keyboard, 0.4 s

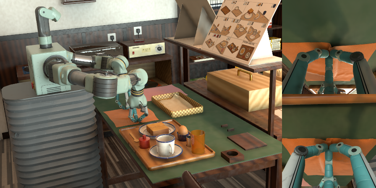R -64 688 1781, -8 97 25, -97 -13 19, 3, tips 0 -11 143, 8 5 143, -7 4 142. L -123 687 1967, 8 97 -25, 67 13 73, 3, tips 0 11 143, 8 -4 143, -7 -4 142. Base. Camera 702, -2 30 95, 100 6 0

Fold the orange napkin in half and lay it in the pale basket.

R> z5 thumb 0 -1 1 index 1 1 1 middle -1 1 1 L> a1 w1 z5 thumb 0 1 2 index 2 -1 2 middle -1 0 2
